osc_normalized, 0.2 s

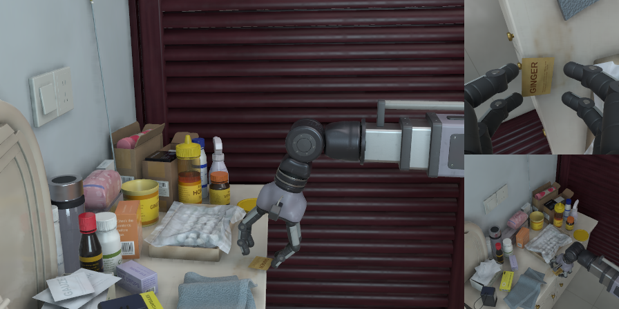R 425 -507 590, 18 -27 -94, 52 -79 33, 45, tips 18 -31 146, 18 31 146, -18 31 147, -18 -30 147. Camera 1114 213 1069, -62 -73 -27, -76 65 -2

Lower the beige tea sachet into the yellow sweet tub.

[-0.021, 0.022, 0.051, -0.099, -0.089, 0.253, 0.29, 0.000, 0.000, 0.000, 0.000, 0.000, 0.000, 0.000, 0.000, 0.000, 0.000, 0.000, 0.000]
